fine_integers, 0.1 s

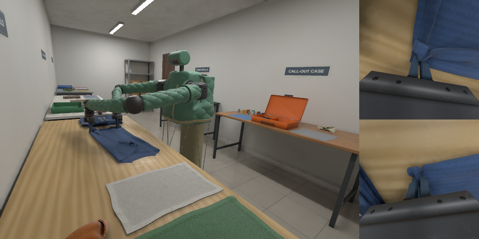R 540 -278 817, 1 -1 -100, 0 100 -1, 8. L 756 -281 817, 0 -1 -100, 0 100 -1, 6. Base. Camera 1086 1146 1264, -65 -72 -24, -75 66 6
54040,-27755,81663,-18,31353,-129,821,75594,-28061,81693,-49,31410,-107,621,0,0,0

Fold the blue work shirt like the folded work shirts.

54026,-27645,81342,-17,31367,-89,595,75529,-27847,81225,-5,31467,47,504,-3,-1,-2
